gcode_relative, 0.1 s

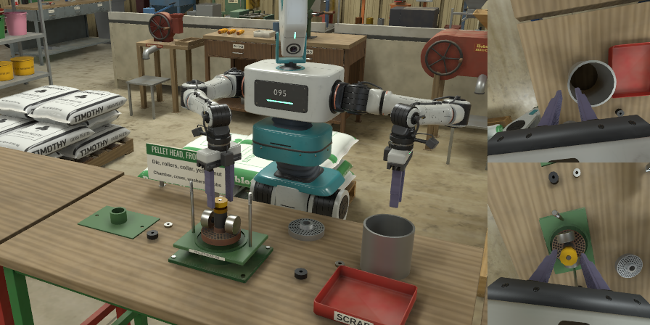R 560 12 191, 0 0 -100, -95 31 0, 58. L 307 461 189, 0 0 -100, 100 6 0, 34. Base. Camera 1768 793 879, -80 -47 -37, -50 87 -1

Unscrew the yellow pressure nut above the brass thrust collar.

T1 G91 G1 X0.1 Y-0.1 Z-0.9 A0.0 B-0.1 C-12.1 S58.3
